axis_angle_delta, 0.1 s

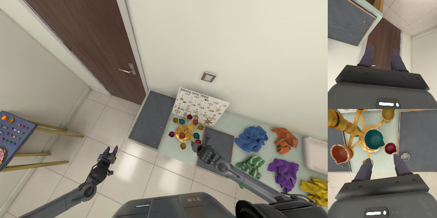R 237 -244 247, 29 -10 -95, -30 -95 0, 62. L 272 361 216, 67 0 -74, 0 100 0, 47. Base. Head -6 69. Camera 215 -5 1055, 36 -4 -93, -10 -99 0

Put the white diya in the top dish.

right position: -1.9 -3.0 -3.9; rotation: 0.00 0.00 1.00 6.6
left position: 0.1 0.0 0.0; rotation: 0.17 -0.94 0.29 0.1
base: 0.0 0.0 0.0
head: 0.2 0.0
